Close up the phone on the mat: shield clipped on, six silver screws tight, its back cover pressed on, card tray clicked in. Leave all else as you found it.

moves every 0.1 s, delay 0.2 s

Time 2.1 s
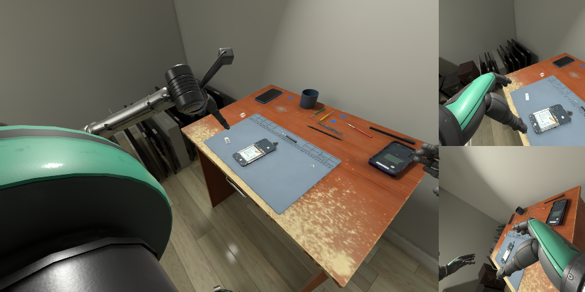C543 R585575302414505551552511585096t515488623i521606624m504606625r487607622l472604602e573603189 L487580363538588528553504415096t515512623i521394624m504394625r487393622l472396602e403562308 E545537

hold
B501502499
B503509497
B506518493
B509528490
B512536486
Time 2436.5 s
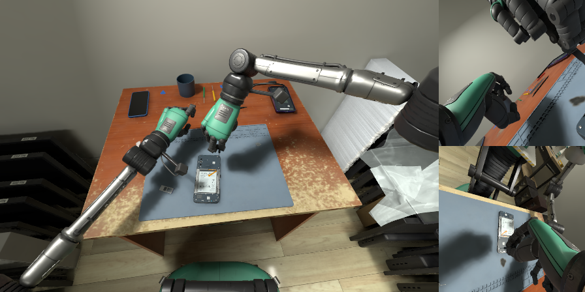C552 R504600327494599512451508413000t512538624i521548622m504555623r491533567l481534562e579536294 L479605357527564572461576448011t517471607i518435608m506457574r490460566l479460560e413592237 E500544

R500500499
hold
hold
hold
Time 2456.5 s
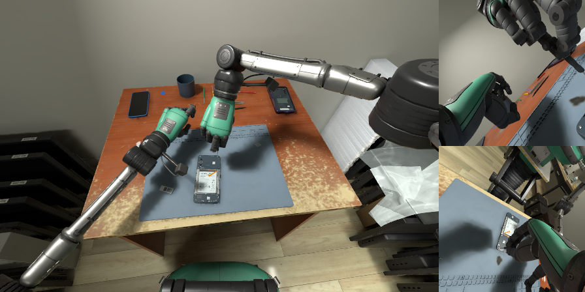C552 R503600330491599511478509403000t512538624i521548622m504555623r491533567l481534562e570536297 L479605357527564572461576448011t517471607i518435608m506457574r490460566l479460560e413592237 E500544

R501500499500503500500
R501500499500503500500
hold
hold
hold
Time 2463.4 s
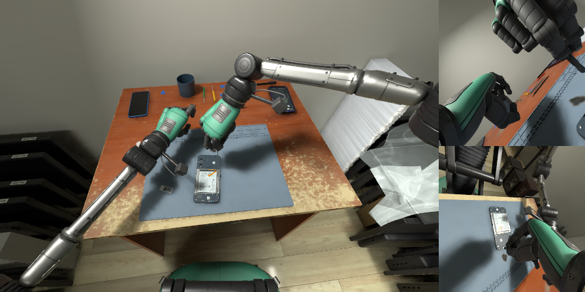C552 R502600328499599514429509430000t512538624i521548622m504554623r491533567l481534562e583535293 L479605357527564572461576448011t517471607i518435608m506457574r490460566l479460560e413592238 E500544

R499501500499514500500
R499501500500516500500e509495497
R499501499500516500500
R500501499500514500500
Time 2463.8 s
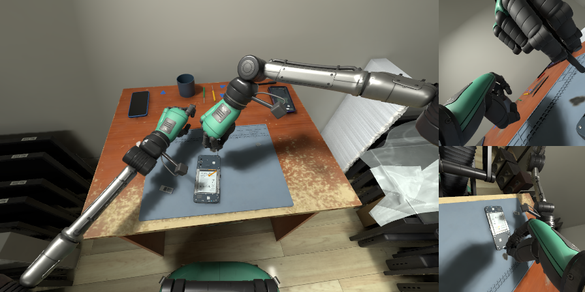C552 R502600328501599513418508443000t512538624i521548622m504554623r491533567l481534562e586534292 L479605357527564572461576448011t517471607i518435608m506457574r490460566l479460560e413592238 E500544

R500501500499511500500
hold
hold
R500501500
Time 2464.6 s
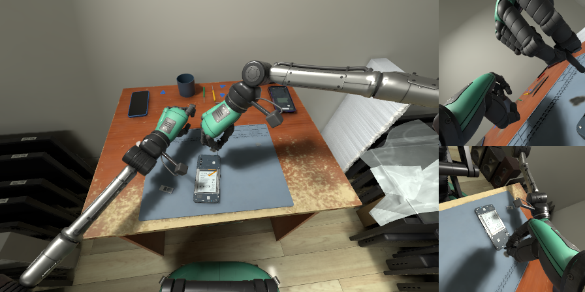C552 R502600328503599513409508459000t512538624i521548622m504555623r491533567l481534562e589533291 L479604357527564572461576448011t517471607i518435608m506457574r490460566l479460560e413592237 E500544

R500501500500510500500
R500501500500512500500
R499501500500512500500
R499501500500512500500e503493499
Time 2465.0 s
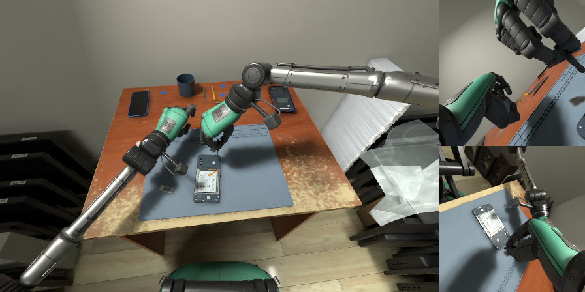C552 R502600328505599512406508468000t512538624i521548622m504555623r491533567l481534562e590532290 L479604357527564572461576448011t517471607i518435608m506457574r490460566l479460560e413592237 E500544

R499501500500511500500
R500501500500509500500
hold
hold
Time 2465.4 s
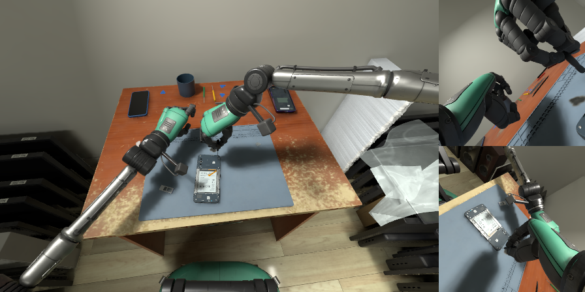C552 R501600328506599512402508483000t512538624i521548622m504555623r491533567l481534562e591529290 L479604357527564572461576448011t517471607i518435608m506457574r490460566l479460560e413592237 E500544

hold
R500501500500496499500
R501501500500492499500
R501501500500489500500
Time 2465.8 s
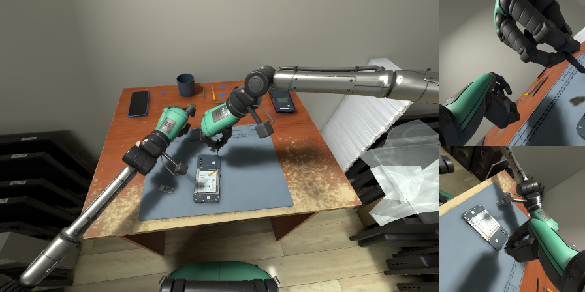C552 R501600328507599511401508485000t512538624i521548622m504555623r491533567l481534562e591529290 L479604357527564572461576448011t517471607i518435608m506457574r490460566l479460560e413592237 E500544

R502501501500489500500
R501500501500492500500
R501499500500494500500
R501498500500487500500
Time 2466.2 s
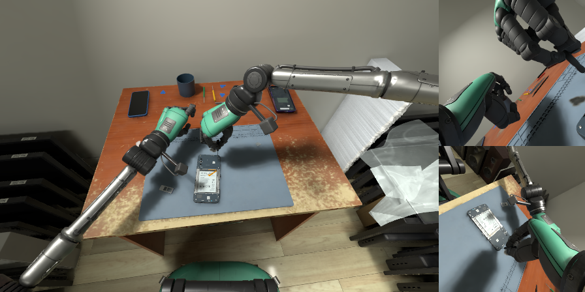C552 R501600328505599512405509471000t512538624i521548622m504554623r491533567l481534562e590531290 L479604357527564572461576448011t517471607i518435608m506457574r490460566l479460560e413592237 E500544

R502497501500477500500e489504505
R503498502500464500500
R503499502501455500500
R503500502501450501500e465505512
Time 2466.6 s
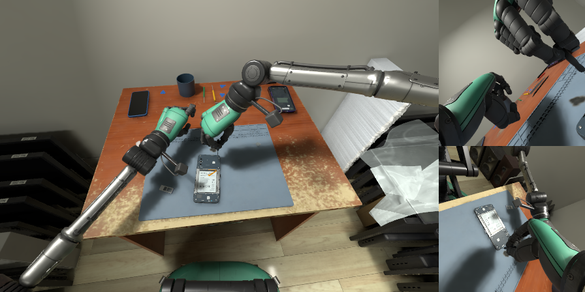C552 R502599328502599513414509450000t512538624i521548622m504555623r491533567l481534562e586533292 L479604357527564572461576448011t517471607i518435608m506457574r490460566l479460560e413592237 E500544

R502500503501451501500
R502499503501457500500
R501501502500466500500
R501500502500482499500
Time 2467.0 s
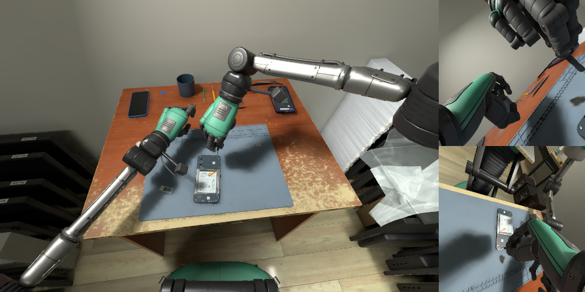C552 R503600329491599512469509405000t512538624i521548622m504555623r491533567l481534562e573535296 L479605357527564572461576448011t517471607i518435608m506457574r490460566l479460560e413591237 E500544

R500501501500496499500
R501500500501505499500
R500500499500507500500
R500500499500505500500
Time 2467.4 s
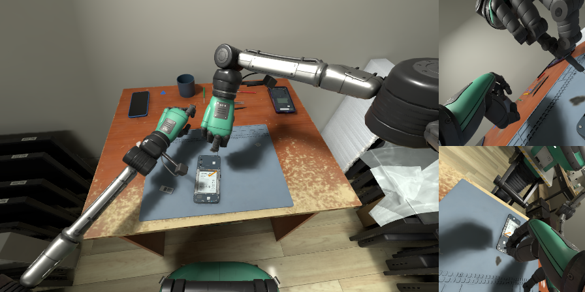C552 R503600330490599511482509402000t512538624i521548622m504555623r491533567l481534562e569536297 L479605357527564572461576448011t517471607i518435608m506457574r490460566l479460560e414592237 E500544

R499500499e502497500
hold
hold
hold
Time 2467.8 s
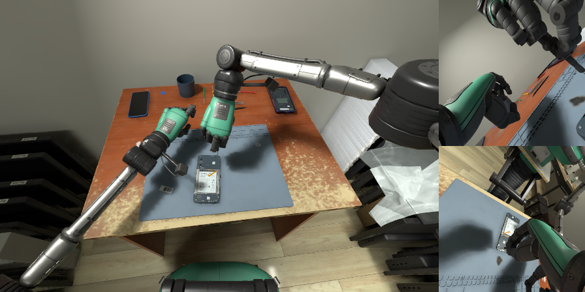C552 R503600330491599511478509403000t512538624i521548622m504555623r491533567l481534562e570535297 L479605357527564572461576448011t517471607i518435608m506457574r490460566l479460560e413592237 E500544

R500500500500502499500
R499500499500504499500
R499500499500503499500
hold
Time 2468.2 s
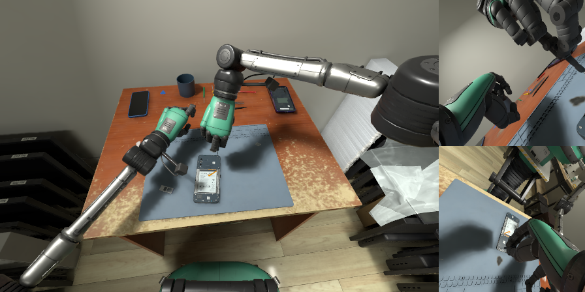C552 R503600330492599512476509403000t512538624i521548622m504555623r491533567l481534562e570535297 L479605357527564572461576448011t517471607i518435608m506457574r490460566l479460560e413592237 E500544

hold
R500500500
hold
hold
hold
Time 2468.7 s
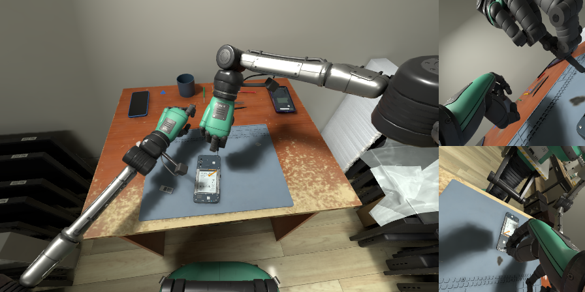C552 R503600329492599512475509404000t512538624i521548622m504555623r491533567l481534562e570535297 L479605357527564572461576448011t517471607i518435608m506457574r490460566l479460560e413592237 E500544

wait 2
R500500500
hold
R500499500
hold
R500499499500502500500
R500499499500503500500
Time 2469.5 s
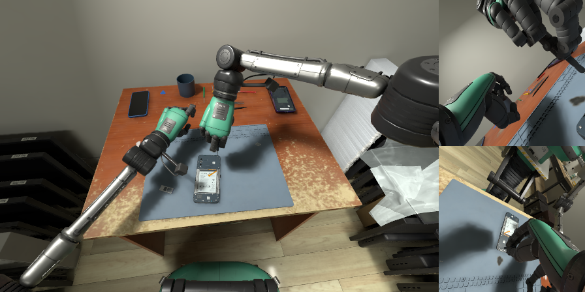C552 R503600330492599512475509404000t512538624i521548622m504555623r491533567l481534562e570535297 L479605357527564572461576448011t517471607i518435608m506457574r490460566l479460560e413592237 E500544

R500500499500504500500
R500500500500504500500
hold
hold
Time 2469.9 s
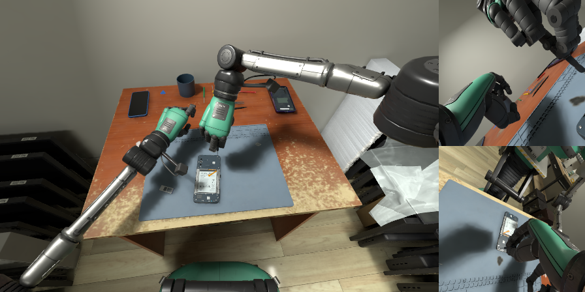C552 R503600329493599512470509405000t512538624i521548622m504555623r491533567l481534562e572535296 L479605357527564572461576448011t517471607i518435608m506457574r490460566l479460560e413592237 E500544

hold
R500500500
hold
R500501500
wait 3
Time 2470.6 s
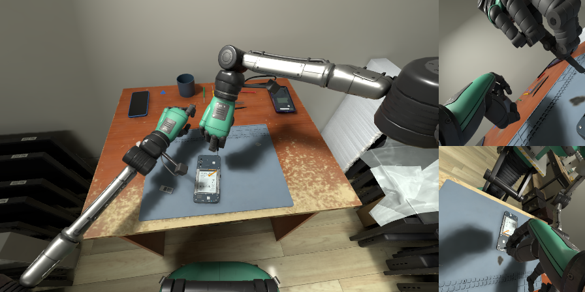C552 R503600329493599512469509405000t512538624i521548622m504555623r491533567l481534562e572535296 L479605357527564572461576448011t517471607i518435608m506457574r490460566l479460560e413592237 E500544

hold
hold
hold
hold
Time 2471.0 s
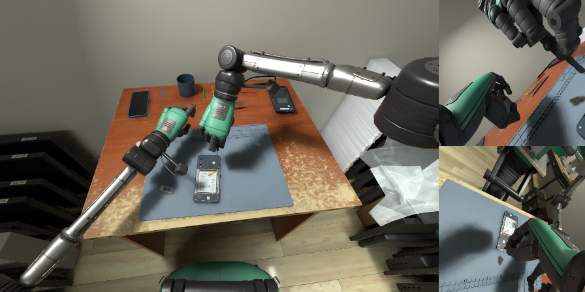C552 R503600329493599512469509405000t512538624i521548622m504555623r491533567l481534562e572535296 L479605357527564572461576448011t517471607i518435608m506457574r490460566l479460560e413592237 E500544

hold
R501501500
hold
R500501499500503500500
R500501499500506500500
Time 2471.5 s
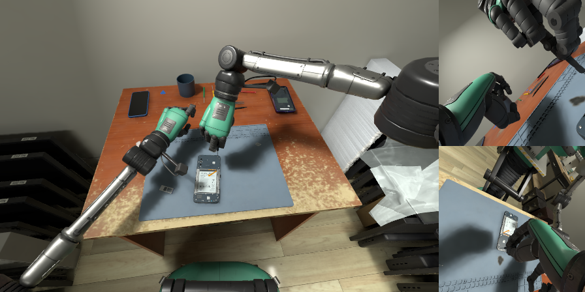C552 R503600329493599512469509405000t512538624i521548622m504555623r491533567l481534562e572535296 L479605357527564572461576448011t517471607i518435608m506457574r490460566l479460560e413592237 E500544

R500501499500509500500
R500501499500512499500
R499501499500513499500
R499501499499513500500e509498498
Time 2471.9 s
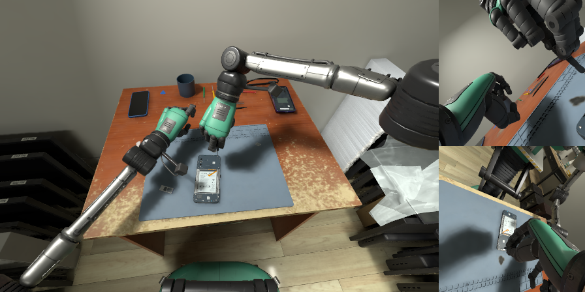C552 R503600329495599513456510411000t512538624i521548622m504555623r491533567l481534562e575536296 L479605357527564572461576448011t517471607i518435608m506457574r490460566l479460560e413592237 E500544

R499501499499513500500
R500501499500513500500
R500501499500512500500
R500501499500509500500
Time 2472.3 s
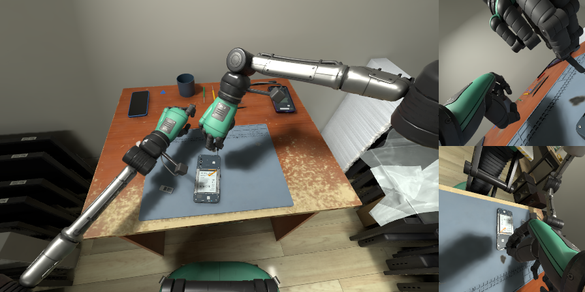C552 R502600329497599513443509418000t511538624i521548622m504555623r491533567l481534562e578535295 L479604357527564572461576448011t517471607i518435608m506457574r490460566l479460560e413592237 E500544

R499501500500505500500
R499501500500502500500
hold
hold
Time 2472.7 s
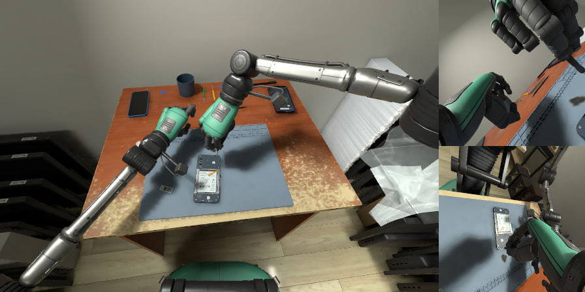C552 R502600329498599514436509423000t511538624i521548622m504555623r491533567l481534562e580535294 L479604357527564572461576448011t517471607i518435608m506457574r490460566l479460560e413592238 E500544

R500501500500504500500
R500501499500508500500
R500501499499512500500
R499501499499514500500
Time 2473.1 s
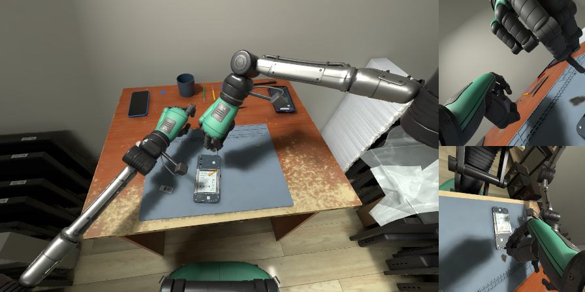C552 R502600328499599514431509428000t511538624i521548622m504555623r491533567l481534562e581535294 L479604357527564572461576448011t517471607i518435608m506457574r490460566l479460560e413592237 E500544

R499501499500513500500e507496498
R499501499500511500500
hold
hold
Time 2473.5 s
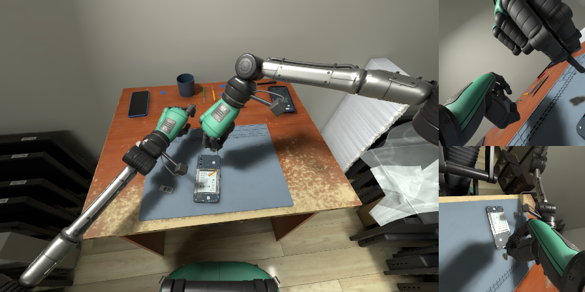C552 R502600328501599513420509440000t511538624i521548622m504555623r491533567l481534562e584534293 L479604357527564572461576448011t517471607i518435608m506457574r490460566l479460560e413591237 E500544

hold
R500501500500496500500
R501501500500492500500
R501501500500489500500
R501500500500489500500
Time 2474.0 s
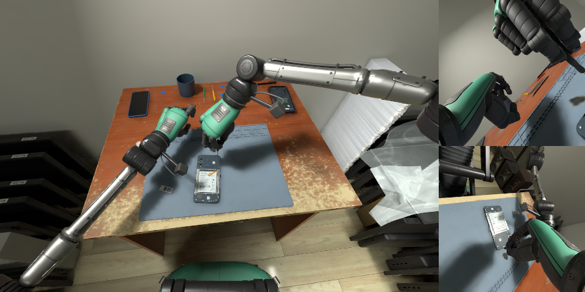C552 R502600328501599513422509438000t511538624i521548622m504555623r491533567l481534562e584534293 L479604357527564572461576448011t517471607i518435608m506457574r490460566l479460560e413592237 E500544

R500499500500492500500
R500499500500494499500
R500498501500489500500
R500497501500481500500
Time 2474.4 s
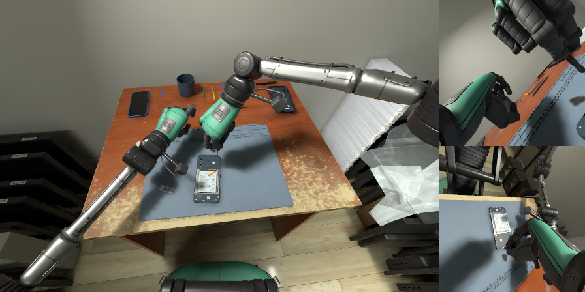C552 R502600328499599513431509428000t512538624i521548622m504555623r491533567l481534562e582535294 L479605357527564572461576448011t517471607i518435608m506457574r490460566l479460560e413592237 E500544

R501498502501471500500e477498507
R501499502501464500500
R501499502501465500500
R501500501500472500500
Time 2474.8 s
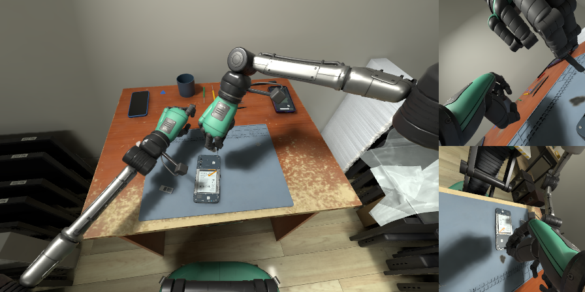C552 R502599329495599513455510411000t512538624i521548622m504555623r491533567l481534562e574534296 L479604357527564572461576448011t517471607i518435608m506457574r490460566l479460560e413591237 E500544

R501500501
R500501500500498500500
R500501500500505500500
R500500499500506500500
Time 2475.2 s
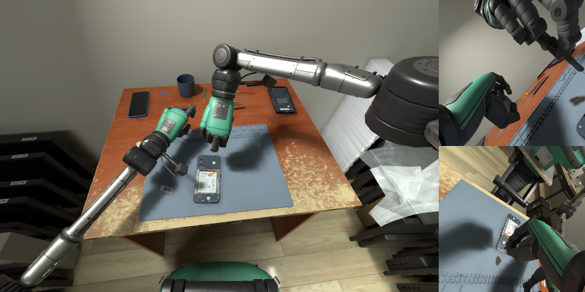C552 R503600330491599511484510402000t512538624i521548622m504555623r491533567l481534562e568535297 L479605357527564572461576448011t517471607i518435608m506457574r490460566l479460560e414592237 E500544

R500500499500505500500
hold
hold
hold
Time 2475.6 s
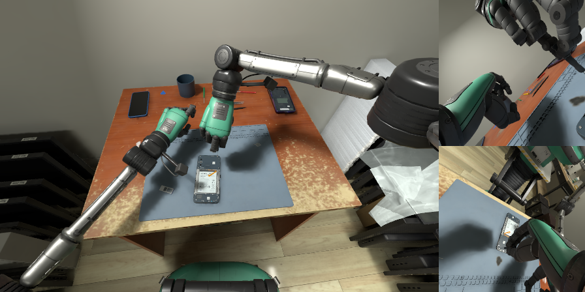C552 R503600330492599512478510403000t512538624i521548622m504555623r491533567l481534562e570536297 L479605357527564572461576448011t517471607i518435608m506457574r490460566l479460560e413592237 E500544

R500498500 L492500498
R499497500 L483500496
R493497498500498500500e494495502 L472499494
R485498495500497500500 L467499493
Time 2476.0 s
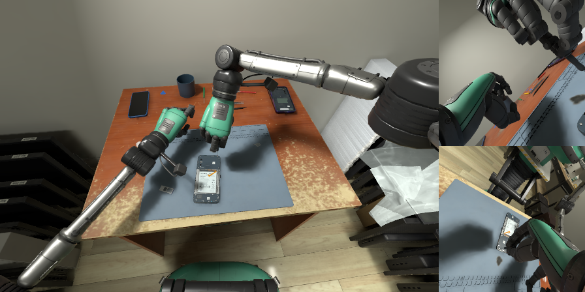C552 R503600330492599512478509403000t512538624i521548622m504555623r491533567l481534562e570536297 L476605356527564572461576448011t517471607i518435608m506457574r490460566l479460560e411591236 E500544

R475499492500496500500 L469499493
R469499489500495500500 L476499495
R471499490500495500500 L487499497
R479499493501496500500
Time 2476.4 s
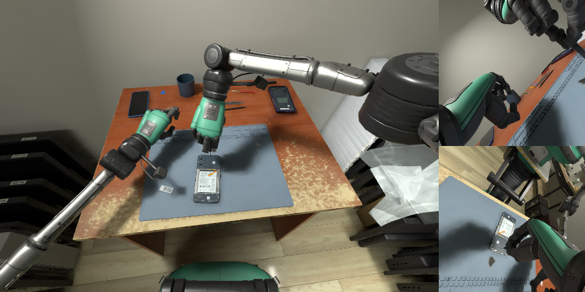C552 R494599327491599511483509402000t512538624i521548622m504555623r491533567l481534562e563535298 L464604354527564572461576448011t517471607i518435608m506457574r490460566l479460560e403586233 E500544

R489500496501499500500
R496501498500503500500
R499501499500505500500 L501500500
R500501500500505501500
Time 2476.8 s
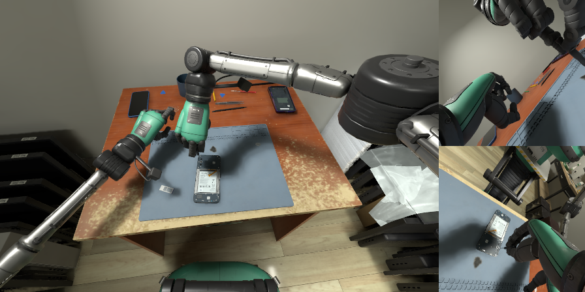C552 R488599325491599511484510402000t512538624i521548622m504555623r491533567l481534562e558535298 L463604353527564572461576448011t517471607i518435608m506457574r490460566l479460560e402585232 E500544

R500500500500504500500
R500500500500503500500
R500500499500502500500
hold
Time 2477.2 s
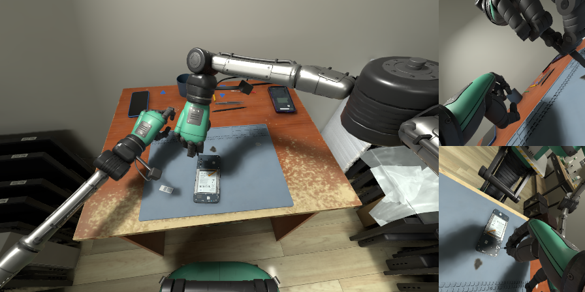C552 R488599325492599512479510403000t512538624i521548622m504555623r491533567l481534562e560536298 L463605353527564572461576448011t517471607i518435608m506457574r490460566l479460560e402585232 E500544

hold
hold
R500500500500502500500
R500501500500504500500e502497500
hold
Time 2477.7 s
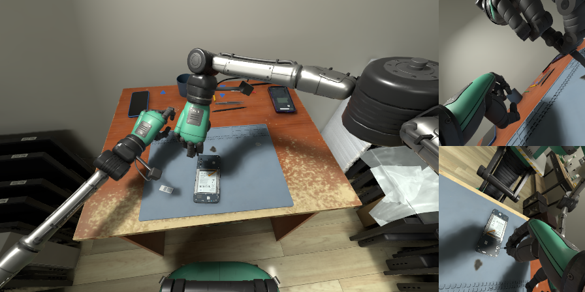C552 R488599325492599512478510403000t512538624i521548622m504555623r491533567l481534562e560536298 L463605353527564572461576448011t517471607i518435608m506457574r490460566l479460560e402585232 E500544

hold
hold
R500499500
hold
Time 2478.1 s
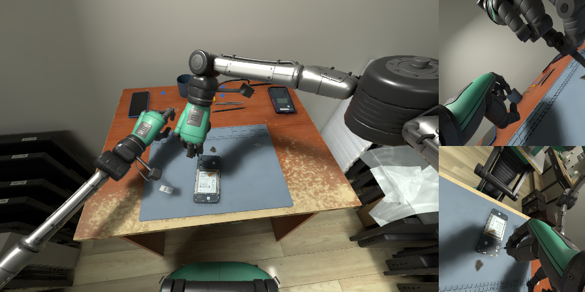C552 R488600325492599512474510404000t512538624i521548622m504555623r491533567l481534562e561536298 L463605354527564572461576448011t517471607i518435608m506457574r490460566l479460560e402585232 E500544

hold
R500500499500502500500
R500500499500504500500
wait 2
R500500500500502500500
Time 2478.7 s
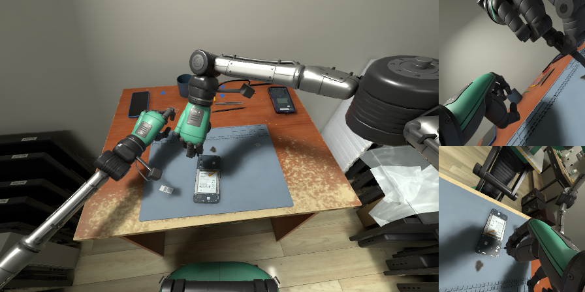C552 R488600325493599512471510405000t512538624i521548622m504555623r491533567l481534562e562536298 L463605353527564572461576448011t517471607i518435608m506457574r490460566l479460560e402585232 E500544

R500500499500503500500
R501500499500503500500
hold
hold
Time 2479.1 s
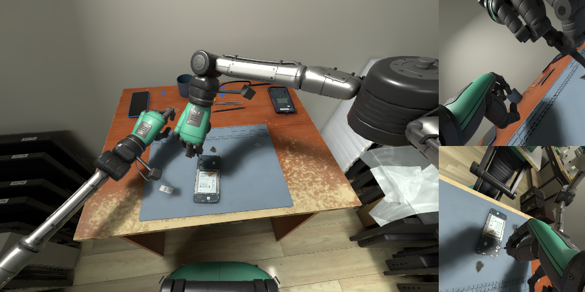C552 R488600324493599513468510406000t512538624i521548622m504555623r491533567l481534562e563536298 L463605353527564572461576448011t517471607i518435608m506457574r490460566l479460560e402585232 E500544

hold
R499499500500502500500
R499499499499503500500
R500500499500503500500
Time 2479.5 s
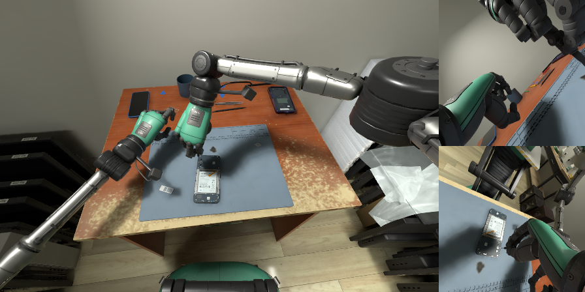C552 R488600325493599513466510406000t512538624i521548622m504555623r491533567l481534562e563536298 L463605353527564572461576448011t517471607i518435608m506457574r490460566l479460560e402585232 E500544

R500500500
R500500500
hold
hold
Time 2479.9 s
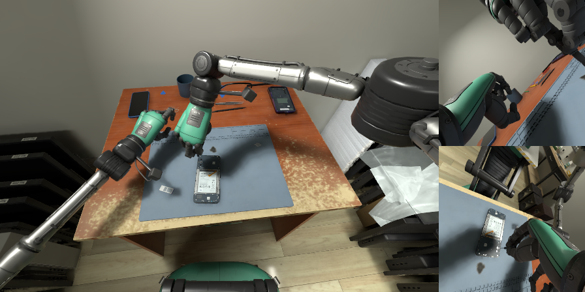C552 R488600324494599513464510407000t512538624i521548622m504555623r491533567l481534562e563536298 L463605353527564572461576448011t517471607i518435608m506457574r490460566l479460560e402585232 E500544

R500500499499502500500
R500500499499503500500
R500499500500503500500
R500499500
hold
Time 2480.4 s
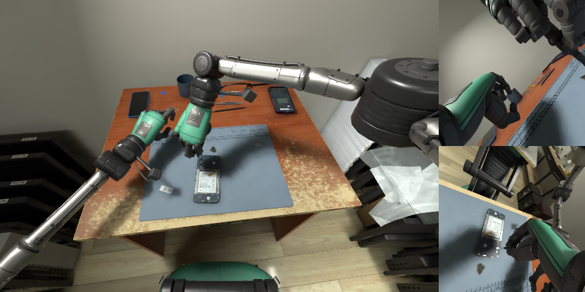C552 R488600324494599512462509408000t512538624i521548622m504555623r491533567l481534562e564536298 L463605353527564572461576448011t517471607i518435608m506457574r490460566l479460560e402585232 E500544

hold
R500500500500502500500
R500500500500504500500
hold
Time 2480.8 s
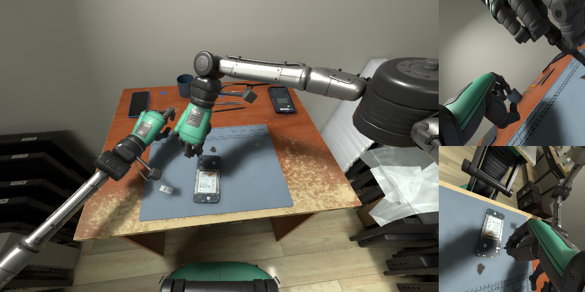C552 R488600324494599513461509409000t512538624i521548622m504555623r491533567l481534562e564536298 L463605353527564572461576448011t517471607i518435608m506457574r490460566l479460560e402585232 E500544

hold
hold
R500500499500502500500
R500500499500503500500
R500500499500503500500
